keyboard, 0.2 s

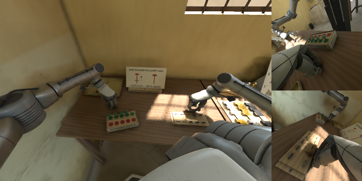R 365 538 385, -1 99 -15, -100 0 7, 0, tips 19 45 122, 20 57 123, 7 48 69, -11 46 62. L -171 539 434, 0 100 0, -89 0 45, 8, tips 17 -39 135, 26 -64 136, 7 -63 136, -11 -43 71. Base. Head -34 43. Camera 1386, 0 68 73, 100 0 0

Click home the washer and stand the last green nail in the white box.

R> d1 r3 thumb 0 -1 0 L> x8 thumb 0 -1 0 index 0 3 0 middle 0 2 0
